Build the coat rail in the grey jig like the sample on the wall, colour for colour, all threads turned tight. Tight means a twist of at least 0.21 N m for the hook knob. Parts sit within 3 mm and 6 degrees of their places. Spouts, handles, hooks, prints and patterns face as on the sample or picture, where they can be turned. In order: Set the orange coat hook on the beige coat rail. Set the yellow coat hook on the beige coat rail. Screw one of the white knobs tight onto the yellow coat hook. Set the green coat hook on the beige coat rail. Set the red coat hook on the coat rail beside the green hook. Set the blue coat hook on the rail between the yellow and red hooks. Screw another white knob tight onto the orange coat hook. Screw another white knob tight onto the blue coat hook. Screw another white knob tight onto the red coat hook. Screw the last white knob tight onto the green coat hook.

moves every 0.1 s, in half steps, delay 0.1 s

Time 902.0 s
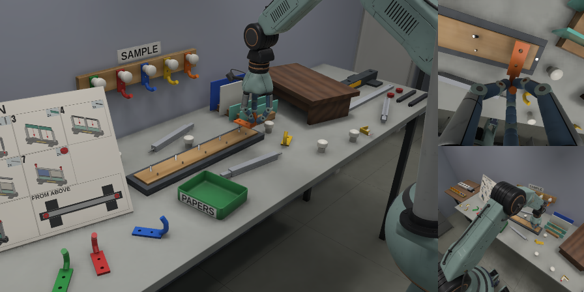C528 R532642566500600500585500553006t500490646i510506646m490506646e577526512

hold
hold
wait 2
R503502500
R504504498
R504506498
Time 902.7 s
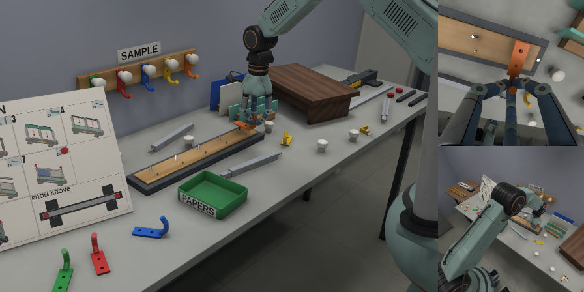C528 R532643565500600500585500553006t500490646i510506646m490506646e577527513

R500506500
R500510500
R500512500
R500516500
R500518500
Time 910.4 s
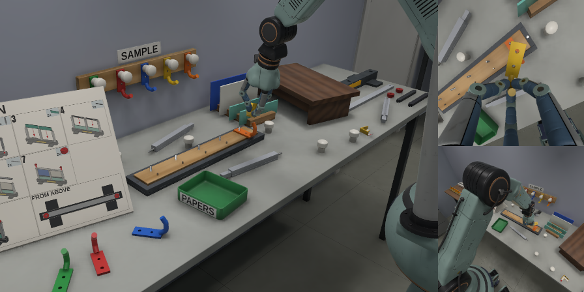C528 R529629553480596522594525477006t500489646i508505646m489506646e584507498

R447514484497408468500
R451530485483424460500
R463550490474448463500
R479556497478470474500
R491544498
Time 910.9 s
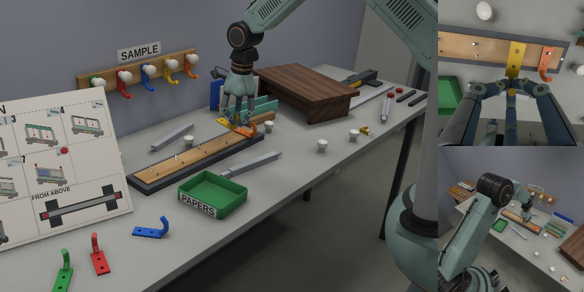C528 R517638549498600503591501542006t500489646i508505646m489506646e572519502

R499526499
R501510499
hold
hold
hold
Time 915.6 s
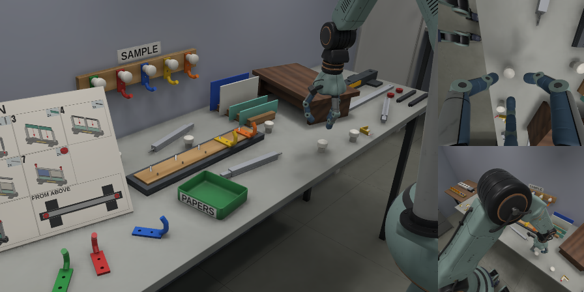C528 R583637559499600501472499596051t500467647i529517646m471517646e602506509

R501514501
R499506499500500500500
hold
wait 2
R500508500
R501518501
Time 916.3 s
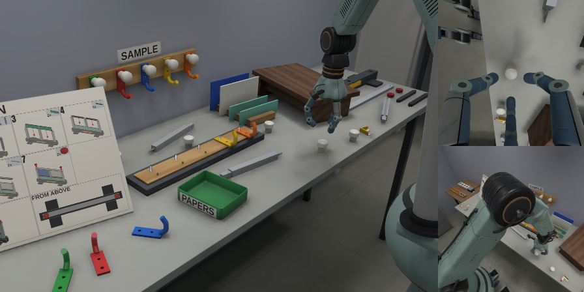C528 R584641559500600500469500595051t500467647i529517646m471517646e602508511

R501534501
R501546501500502500500
R500548500
R500542500
R501532499
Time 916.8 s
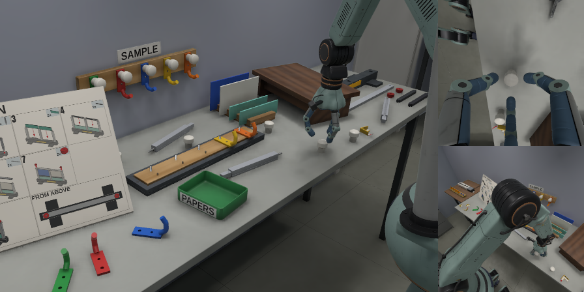C528 R585650560500600500470500595051t500467647i529517646m471517646e600514516

R500522500
R500512500
hold
hold
hold
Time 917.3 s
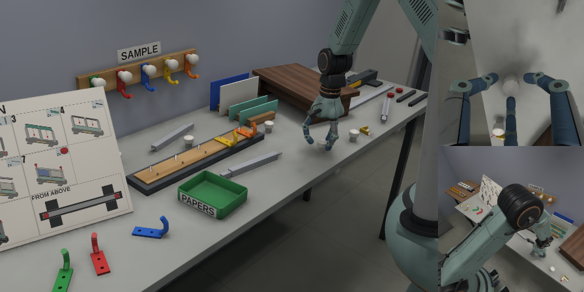C528 R585656559500600500470500595051t500467647i529517646m471517646e599517519

hold
Rt500506500i496498501m504498501
hold
Rt500506500i496497500m504498500
Rt500506500i495497500m505497500
Rt500506500i495497500m505497500
Rt500506500i495497500m505497500
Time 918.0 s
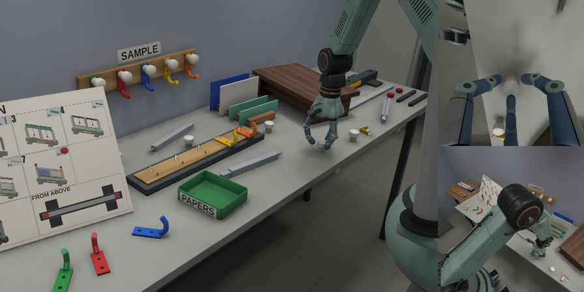C528 R585656560500600500470500595041t500473647i525515647m474515647e599517519

Rt500506500i495497500m505497500
Rt500506500i495497500m505497500
Rt500501500i495497500m501500500
Rt500506497i492495496m508495496
Rt500512493i485491491m516490491
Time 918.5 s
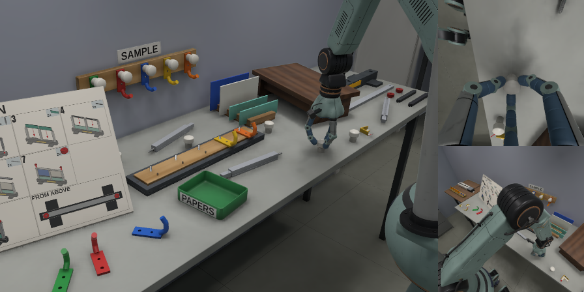C528 R585655560500600500470500595028t500481648i519511648m480512648e599517519

Rt500513494
R500492500
R500480500
R497458500
R490434499500498500500
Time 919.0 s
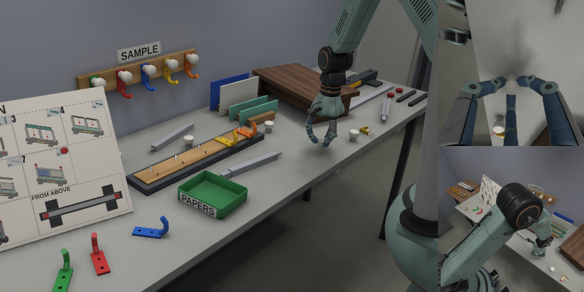C528 R585654560500600500470500595025t500481646i518510646m481511647e599516518

R466426499504488501500
R435438497510470504500
R413456497516448506500
R409474499522428506500
R416486500521412503500t500513494i484491492m517490491
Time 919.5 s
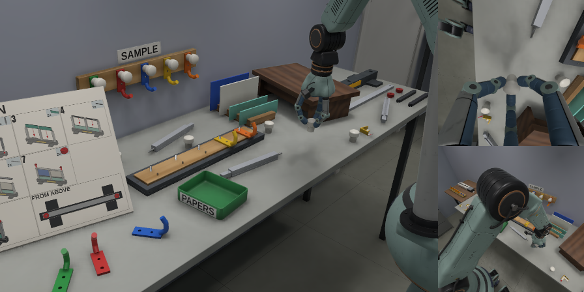C528 R575638559498600505455494589025t500481646i518510646m481511647e597506507

R428490499521404498500t500515493i482490490m519489490
R436490499521400495500t500516492i480489489m521488488
R443492497518400492500
R449492500516400488500
R449492500515398487500
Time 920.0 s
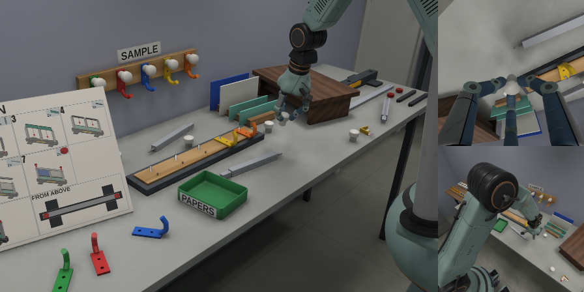C528 R553634559488597519402485514025t500482646i518510646m481511646e591505502

R452492499513398485500
R452492499513398482500
R450492501512398481500
R449494500510398480500
R446494500508400480500
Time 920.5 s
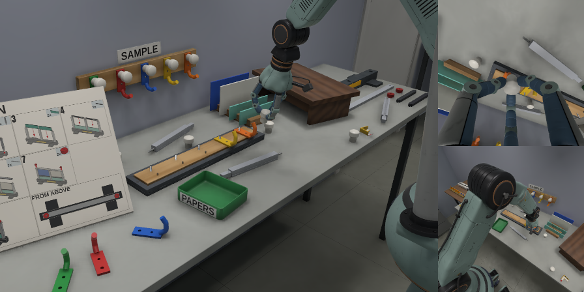C528 R539632559485597518432503427025t500482646i518510646m481511646e586507502

R441490500505400480500
R434490502499400480500
R425488502495402479500
R417490502492414482500
R414494503489434485500
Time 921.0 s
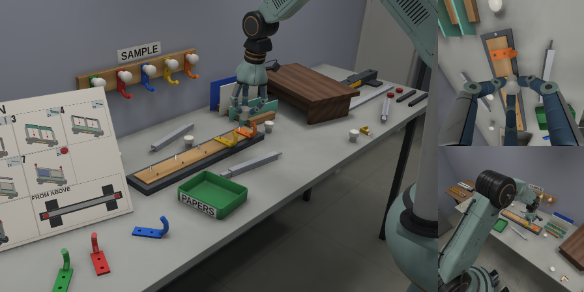C528 R522630559492599508519510402025t500482646i518510646m481511646e577516504

R426514501490454488500
R449542500494472495500
R473554500497484497500t500513494i483491491m518488491
R490544499t500511495i486493493m515490492
R497526500t500512495i485492492m516490492
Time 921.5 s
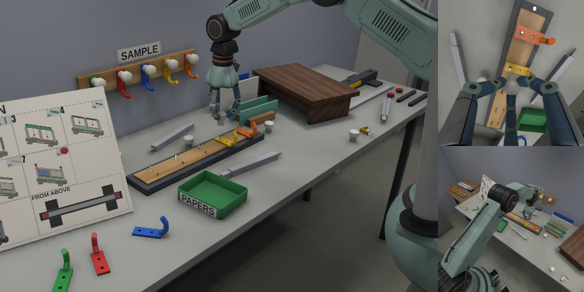C528 R506636558500600499557499418025t500482646i518510646m481511646e565535507

hold
hold
hold
hold
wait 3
R500508506500494500500
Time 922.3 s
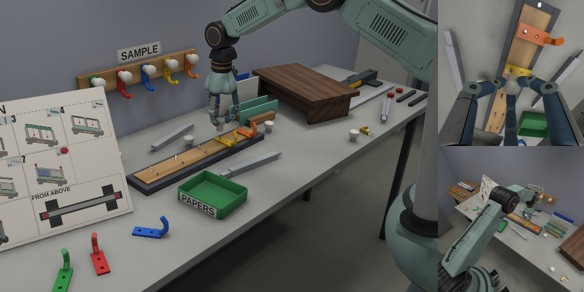C528 R506639558500600500557500418025t500482646i518510646m480511647e564537508

R502514510500490500500
R502518510500492500500
R502518507
R500520503501498499500
R500518500
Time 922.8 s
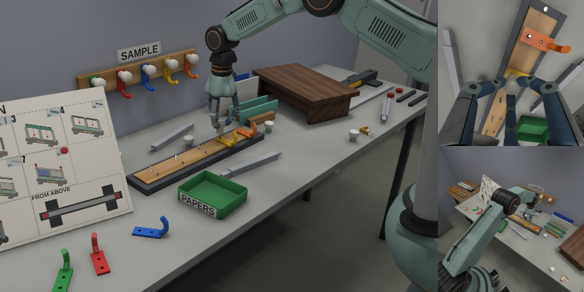C528 R506643560500600500561500421025t500482646i518510646m480511647e564540509

R500516500
R500514500
R500510500
Ri484490492m517489491
Rt499514493i482489490m519488489
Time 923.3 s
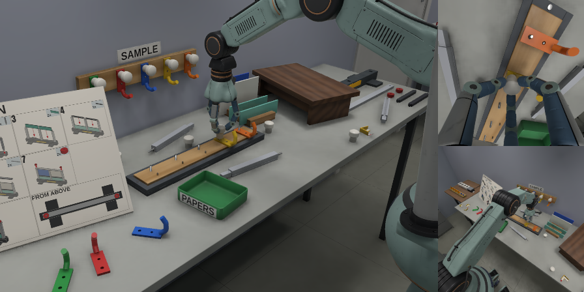C528 R506646560500600500562500421025t500482646i518511646m481511647e563542510

Rt499515493i480488489m521487488
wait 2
R500504500500526500500
R501504501500558500500
R503504500500586500500
R501504499501606499500
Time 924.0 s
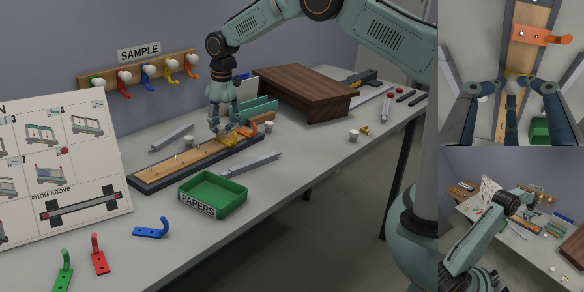C528 R506646560500600500537500407025t500482646i518510646m481512646e563542510

R501504499501616499500
R501504499500618500500
R500504497500616500500
R500504497500618500500
R500504497501618499500
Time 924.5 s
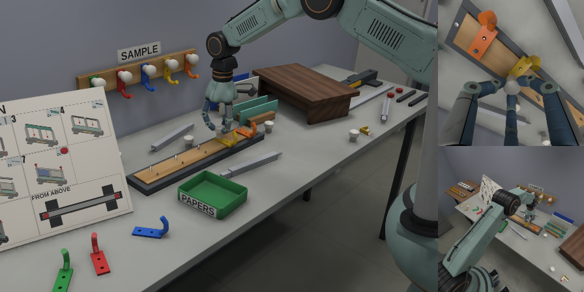C528 R507646560500600500437500422025t500482646i518510646m481512646e564541510

R498504496501618499500i479490489m519486489
R497506497500616500500
R497506497500616500500
R496504499500620500500
R496506499500618500500
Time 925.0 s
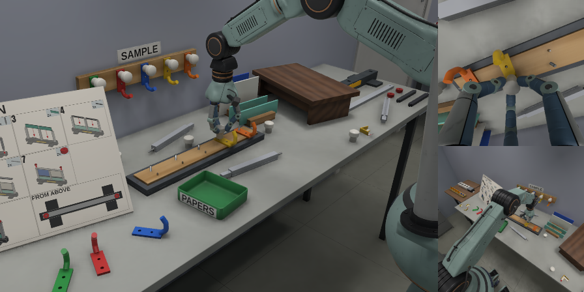C528 R507647559500600500402500519025t500482646i518510646m481511646e563541509

R496506499500618500500
R494504500500618500500
R496506502500620500500
R496506502503620500500
R496506502503616500500
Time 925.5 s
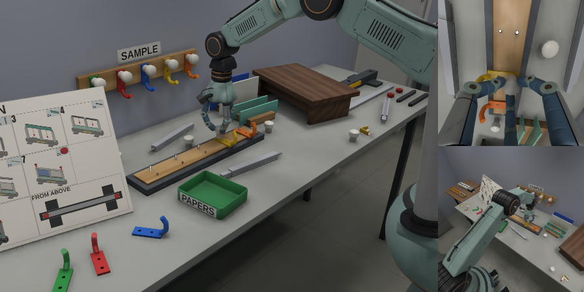C528 R506647559500600500473500596025t500481646i517510646m480510646e563541510

R496506502500616500500
R497506503500618500500
R497506503501616499500
R497506503503618500500t499516492i482490489m522489488
R499506504503618500500
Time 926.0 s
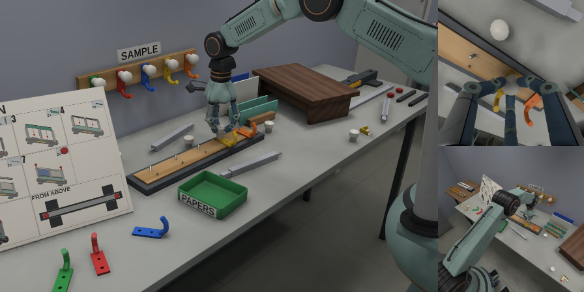C528 R505647559500600500572500570025t500482646i516511646m480510646e563542510

R500506503500618500500
R500504503500618500500
R500504503501620499500
R501506501501610499500
R501504501501570499500
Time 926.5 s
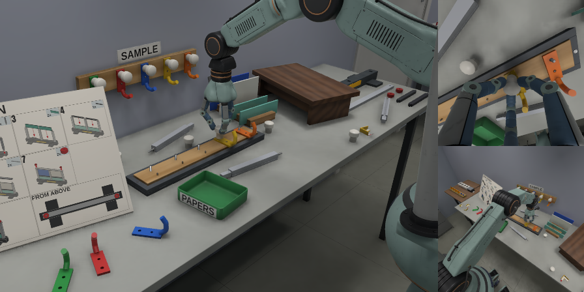C528 R506647560500600500595500469025t500482646i517511646m481511646e563542510

R501504501500526500500
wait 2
Rt499511495i485491493m516490492
R500502500t500504499i495497498m506496498
R500500500501494499500t500499500i501501500m499500500
R500498500500484500500t500497500i503502500m498502500
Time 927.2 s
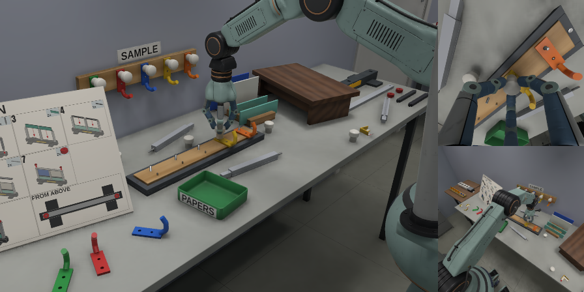C528 R506647560500600500587500451025t500482646i518511646m480512646e563542510

R500496500500458500500t500496500i504502500m497502500
R500494500500430500500
R499496499500408500500i501500500
R499498499500392500500t500497500i501500500m501500500
R500500497497388500500t500497500m501500500
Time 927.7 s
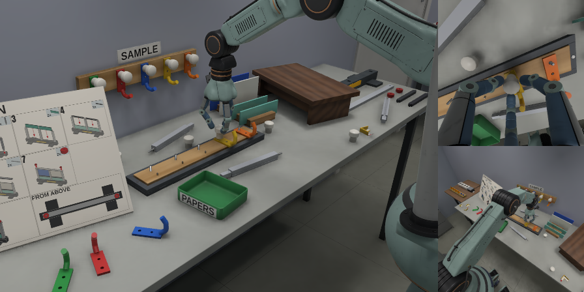C528 R506646560500600501600500498034t500477646i522513647m477514647e563541509

R500500497497386500500t500497500
R501500499499386501500
R501500499499386501500
R500500500500386500500
R500500500500386500500
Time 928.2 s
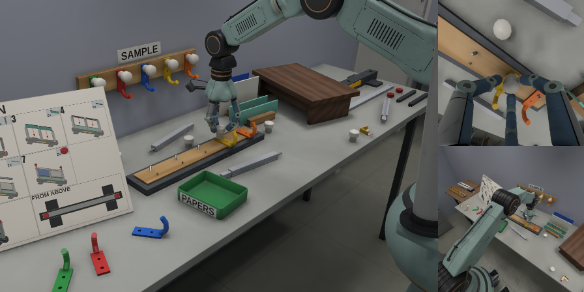C528 R506646559500600500551500586036t500474646i522513647m477514647e563541509

R500500500499386501500
R501500501499386501500
R501500501500386500500
R500500500500388500500
R500500500499388499500
